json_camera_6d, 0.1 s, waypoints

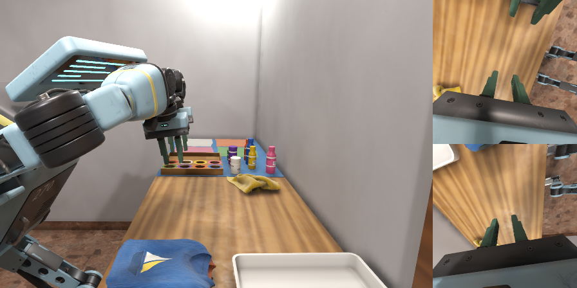R -117 40 790, 12 91 40, -99 12 3, 28. L -118 12 908, 13 99 3, -99 13 -3, 30. Base. Camera 455, 2 -98 -22
{"right": {"position": [-0.117, 0.040, 0.790], "rotation": [0.020, 0.402, -0.915, -0.992, 0.121, 0.032], "gripper": 0.028}, "left": {"position": [-0.118, 0.012, 0.908], "rotation": [0.038, 0.029, -0.999, -0.990, 0.134, -0.034], "gripper": 0.030}, "base": [0.000, 0.000, 0.000]}

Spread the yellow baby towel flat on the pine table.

{"right": {"position": [-0.117, 0.041, 0.790], "rotation": [0.019, 0.401, -0.916, -0.992, 0.122, 0.033], "gripper": 0.028}, "left": {"position": [-0.117, 0.012, 0.908], "rotation": [0.039, 0.029, -0.999, -0.990, 0.136, -0.035], "gripper": 0.031}, "base": [0.006, 0.054, 0.002]}
